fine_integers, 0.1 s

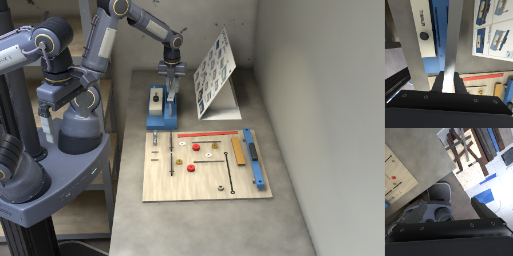R 380 -230 520, 0 0 -100, 0 -100 0, 110. L 215 571 170, 0 -1 -100, 94 35 0, 23. Base. Camera 1055 -919 1138, -37 74 -56, 89 45 0
38031,-23024,52037,-31415,-2,28,11000,21538,57146,17011,17943,25733,-54,2350,0,0,0

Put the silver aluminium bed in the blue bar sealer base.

38046,-23008,52034,-31416,-2,11,11000,18862,60694,16129,16378,26846,5,1534,6,8,-2
